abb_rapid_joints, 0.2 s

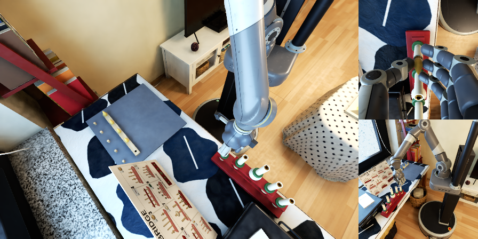R joints 30 34 54 121 -54 52 -130, 493 117 186, -1 0 -100, -96 26 1, 13, tips 0 -19 176, 30 13 178, 0 17 178, -30 12 178. Torso joints 787. Base. Camera 792 99 831, -39 -30 -87, -55 83 -4
MoveAbsJ [30.1,34.2,53.7,121.0,-53.6,52.5,-129.7], vmax, fine, tool0;
g_MoveTo 13.1;
Set_thumb [0.0,-19.2,175.7];
Set_index [30.3,12.6,177.7];
Set_middle [0.0,17.2,178.3];
Set_ring [-30.3,11.9,177.8];
Set_torso [786.7];
Set_base [0.0,0.0,0.0];

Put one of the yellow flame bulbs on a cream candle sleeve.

MoveAbsJ [30.9,33.2,52.6,122.0,-50.1,48.6,-119.4], vmax, fine, tool0;
g_MoveTo 0.0;
Set_thumb [0.0,-15.8,175.0];
Set_index [30.3,12.5,177.7];
Set_middle [0.0,12.0,176.7];
Set_ring [-30.3,11.7,177.8];
Set_base [0.1,0.0,0.0];
